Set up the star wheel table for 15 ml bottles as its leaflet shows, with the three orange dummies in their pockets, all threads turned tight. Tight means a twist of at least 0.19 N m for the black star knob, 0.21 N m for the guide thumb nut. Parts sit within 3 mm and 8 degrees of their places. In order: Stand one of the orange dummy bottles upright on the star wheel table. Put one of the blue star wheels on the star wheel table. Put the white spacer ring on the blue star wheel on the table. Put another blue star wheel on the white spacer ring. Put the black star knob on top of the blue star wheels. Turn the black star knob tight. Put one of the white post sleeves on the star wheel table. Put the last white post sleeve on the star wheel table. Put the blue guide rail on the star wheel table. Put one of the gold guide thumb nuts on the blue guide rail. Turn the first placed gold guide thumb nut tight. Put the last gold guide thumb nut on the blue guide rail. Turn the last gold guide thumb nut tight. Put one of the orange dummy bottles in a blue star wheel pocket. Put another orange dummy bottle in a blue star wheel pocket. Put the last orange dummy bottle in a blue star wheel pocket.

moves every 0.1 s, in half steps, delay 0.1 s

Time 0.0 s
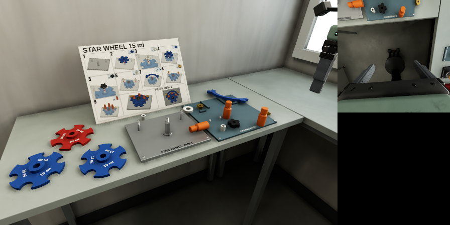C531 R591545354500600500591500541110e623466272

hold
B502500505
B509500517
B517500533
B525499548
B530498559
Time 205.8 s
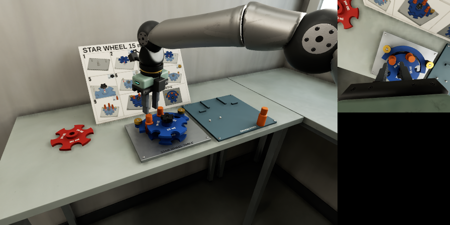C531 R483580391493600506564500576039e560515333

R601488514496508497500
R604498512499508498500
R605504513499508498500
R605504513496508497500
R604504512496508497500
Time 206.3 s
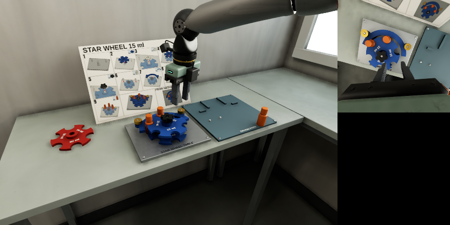C531 R507575394495600505569500572040e579497334

R604502512499508498500
R605502513499508498500
R605502513498508496500
R605504513496508497500
R602504513496508497500
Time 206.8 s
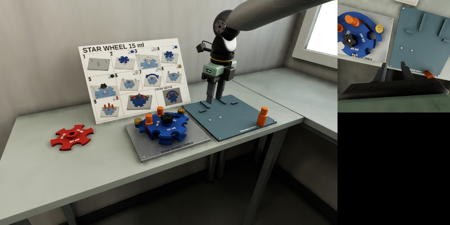C531 R539577398497600503575500566040e595487331

R604504512498508496500
R602502513499508498500
R604502512497508499500e549488494
R604504512496508497500e545490496
R595508512498506496500e538494498
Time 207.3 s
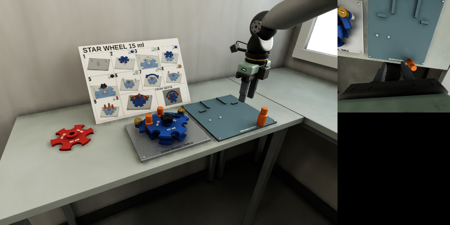C531 R567577401499600501580500560040e608482328

R581512511499506498500
R551522506
R520528503
R503520501
hold
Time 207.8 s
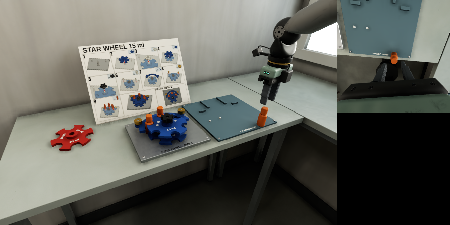C531 R585581404500600500582500557040e614482329

hold
hold
hold
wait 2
R500512500
R500524500
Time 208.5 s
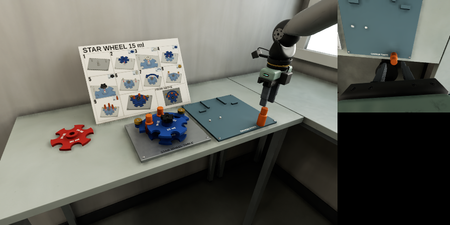C531 R585583404500600500582500557040e614482329

R500530500
R500530500
R501528502
R500524500
R500518500
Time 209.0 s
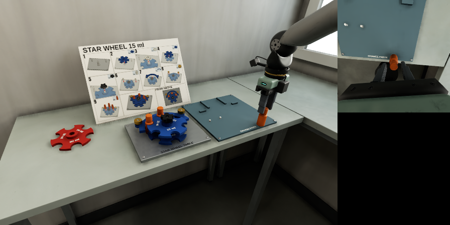C531 R585591404500600500582500557040e614484332

R500510500
hold
hold
R500500500500500500460
hold
hold
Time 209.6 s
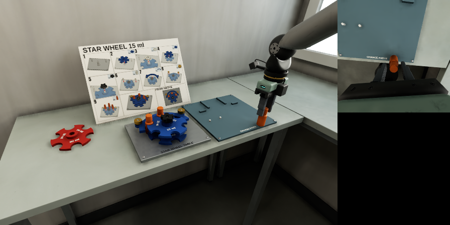C531 R585593404500600500582500557036e613485333

hold
hold
hold
R500484500
R491468500
R458462498
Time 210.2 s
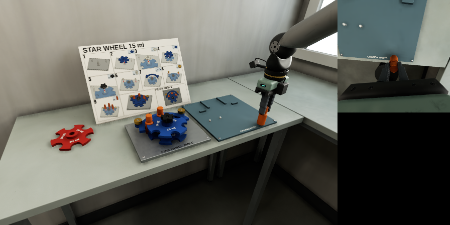C531 R585591404500600500582500557021e613485333

R423466496
R401474497
R394484498
R393488499
R392486497
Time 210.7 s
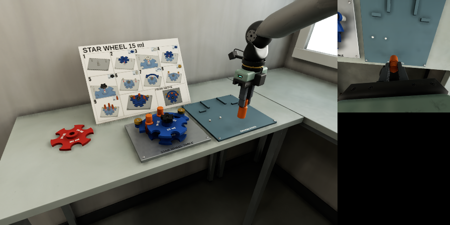C531 R561583403500600500582500557021e605486332

R393486496
R393488496
R394486498
R393486499
R392486497
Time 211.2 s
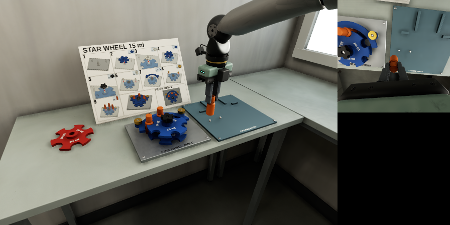C531 R532579402500600500582500557021e589493336

R393488496
R403492498
R420498500
R452510499
R479520500
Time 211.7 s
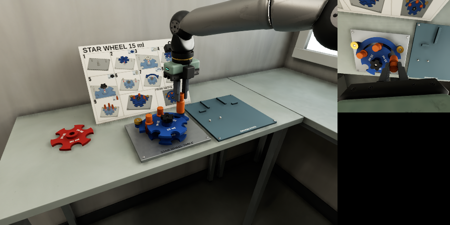C531 R508577402500600500582500557021e572508338

R496516502
hold
hold
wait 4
R499504498
R499510498
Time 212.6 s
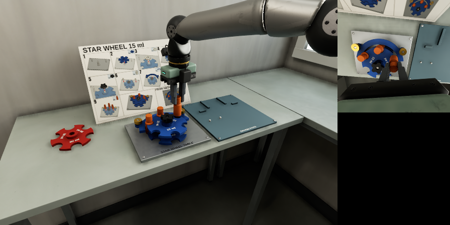C531 R505580402500600500582500557021e570511339

R500516500
R500520500
R500526500
R500532500
R500532500
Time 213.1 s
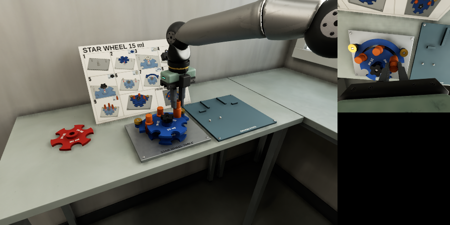C531 R505585401500600500582500557021e569512339

R500528500
R500520500
R500514500
hold
hold
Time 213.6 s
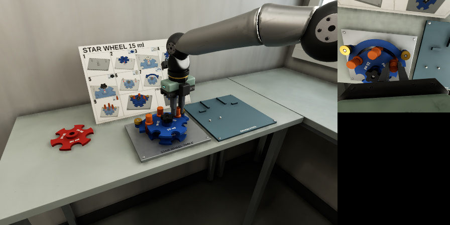C531 R505592401500600500582500557021e569514340

hold
R500502500500500500512
hold
hold
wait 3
R500484500
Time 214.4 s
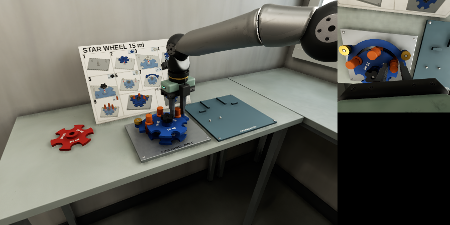C531 R505592401500600500582500557033e569514340

R500464500
R500438496
R498418488503496501540e516466487
R493412470507490505540e526440472
R489418451512484509530
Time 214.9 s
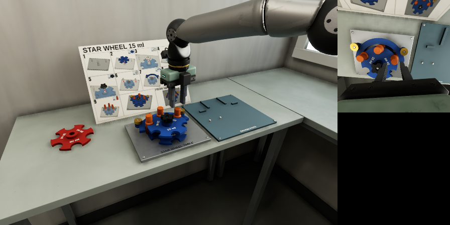C531 R505580400499600501582500558050e571509338

R486426437513478511500
R486436437513478511500
R490456453509484509500
R492474468506490506500
R495488487
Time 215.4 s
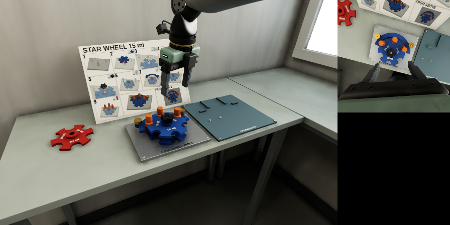C531 R502561386489599511571500571080e579489325

hold
hold
hold
hold
hold
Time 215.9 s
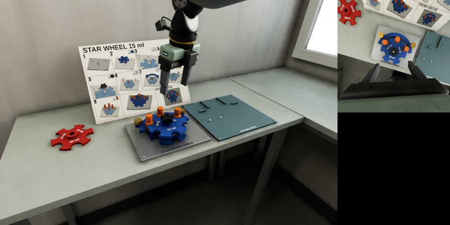C531 R501560384488599512569500572080e580488324

hold
hold
hold
hold
hold
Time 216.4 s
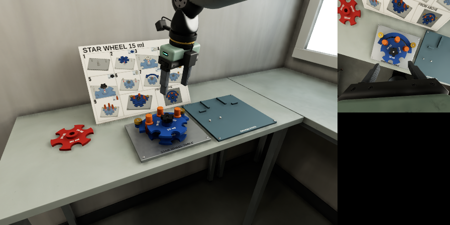C531 R501560384488599512569500572080e580488324

done
